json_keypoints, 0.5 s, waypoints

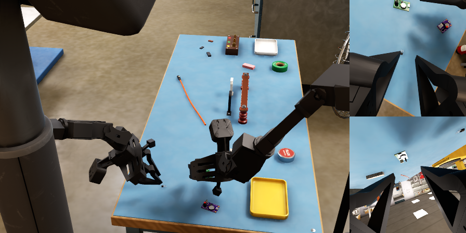R 397 -213 858, 78 21 -59, -21 98 7, 48. L 377 -78 844, 10 -57 -82, -99 -16 -1, 28. Camera -474 -111 1595, 83 -2 -56, -3 -100 -2
{"right": {"points": [303.3, -237.8, 929.2, 403.8, -245.9, 855.7, 389.7, -179.6, 860.6]}, "left": {"points": [364.4, -9.8, 942.3, 353.0, -81.7, 843.8, 400.3, -73.9, 844.4]}}

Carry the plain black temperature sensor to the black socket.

{"right": {"points": [303.0, -239.0, 920.6, 404.7, -250.9, 849.4, 389.4, -184.7, 849.0]}, "left": {"points": [364.2, -8.7, 941.5, 353.0, -81.7, 843.9, 400.3, -73.7, 844.2]}}
